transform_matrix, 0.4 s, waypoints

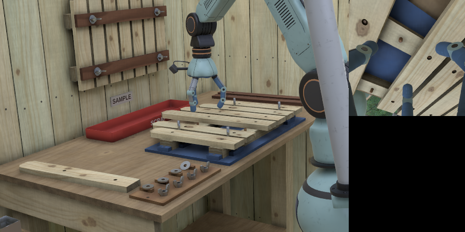R 404 -219 105, 2 2 -100, -14 -99 -2, 90, tips 0 -54 147, 45 27 146, -45 28 146. Base. Camera -271 1234 467, 46 -86 -24, -89 -46 -6
matrix: 0.990 -0.137 0.019 0.404 -0.137 -0.990 0.018 -0.219 0.016 -0.020 -1.000 0.105; gripper: 0.090; thumb: 0.000 -0.054 0.147; index: 0.045 0.027 0.146; middle: -0.045 0.028 0.146
base: 0.000 0.000 0.000

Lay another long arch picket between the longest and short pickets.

matrix: 0.993 -0.118 0.010 0.455 -0.118 -0.993 0.021 -0.084 0.007 -0.022 -1.000 0.105; gripper: 0.092; thumb: 0.000 -0.054 0.146; index: 0.046 0.028 0.146; middle: -0.046 0.028 0.146
